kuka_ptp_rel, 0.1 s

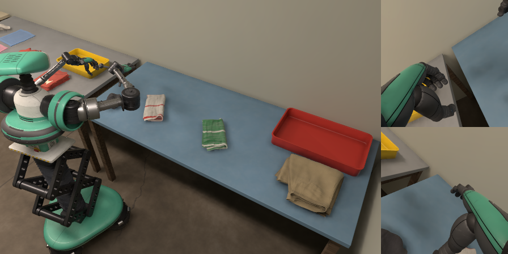R joints 87 45 -82 98 46 -57 58, 635 -123 173, 20 10 -98, 97 10 21, 96, tips 15 -36 107, 21 129 107, 4 130 109, -12 130 105, -31 125 84. L joints 53 28 -35 97 30 -72 30, 637 120 173, 20 -12 -97, -97 14 -21, 45, tips 15 -17 124, 21 -77 126, 4 -76 125, -13 -77 121, -28 -79 109. Torso joints 237. Base. Camera -762 -1174 1296, 67 28 -68, 37 -93 -3

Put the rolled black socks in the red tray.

R: PTP_REL {A1 0.11, A2 0.67, A3 -0.01, A4 0.61, A5 2.82, A6 1.22, A7 -4.16}
L: GRIP(44.5)
